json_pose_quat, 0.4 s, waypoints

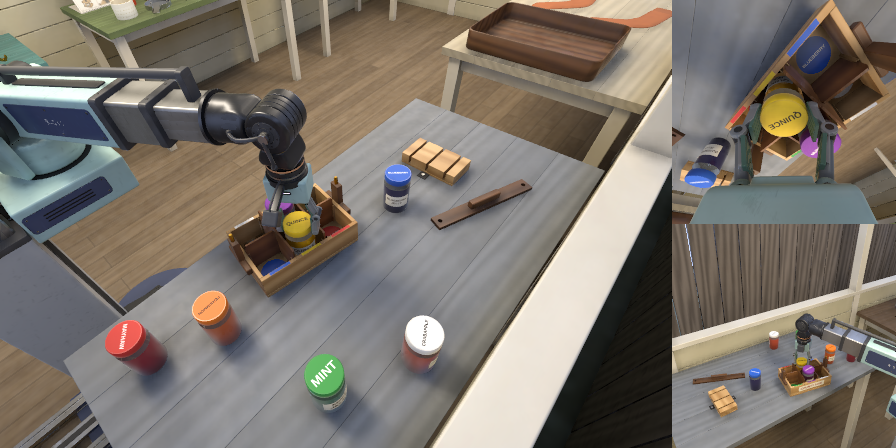R 277 -551 100, 0 0 -100, -55 84 0, 55. Base. Camera 10 -925 621, 46 46 -76, 66 -75 -6
{"arm": {"position": [0.277, -0.551, 0.100], "rotation": [0.001, 0.286, -0.958, -0.001], "gripper": 0.055}, "base": [0.000, 0.000, 0.000]}

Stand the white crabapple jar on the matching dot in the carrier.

{"arm": {"position": [0.277, -0.551, 0.099], "rotation": [0.001, 0.286, -0.958, 0.000], "gripper": 0.078}}
